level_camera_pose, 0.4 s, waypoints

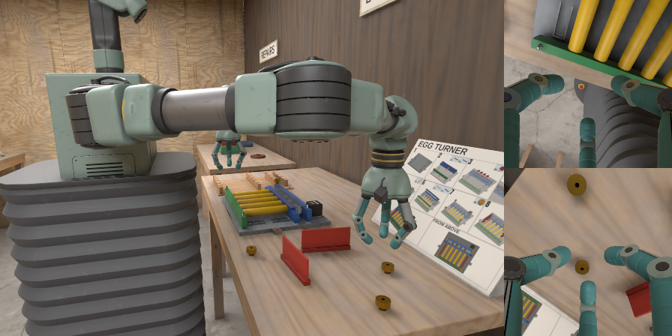R 262 278 598, 0 100 0, -53 0 85, 39, tips 0 -28 147, 24 14 146, -24 14 146. L -88 223 1120, 0 100 0, 90 0 -44, 54, tips 0 35 147, 31 -18 147, -31 -18 147. Base. Camera 387, 0 21 98, 100 2 0
R565569400500600500447500585039t500500500i500500500m500500500 L478556530500600500590500456054t500500500i500500500m500500500 B500500500

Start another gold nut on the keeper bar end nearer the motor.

R561574384500600500401500512039 Li499500499
